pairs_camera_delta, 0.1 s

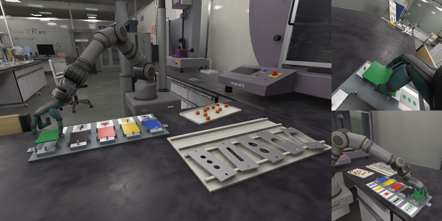R -384 75 563, 14 99 3, -93 14 -34, 35, tips 13 7 105, 13 71 105, 6 38 53. Base. Camera 1112, -1 -94 -35

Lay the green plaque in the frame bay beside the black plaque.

position x=-1 y=+4 z=+2 rotation rx=-0.1 ry=+0.0 rz=+0.2 grip=-15 thumb thumb_x=+1 thumb_y=+13 thumb_z=-1 index index_x=+1 index_y=-15 index_z=-1 middle middle_x=+0 middle_y=+0 middle_z=+0 | base forward=+0 left=+0 turn_left=+0.0
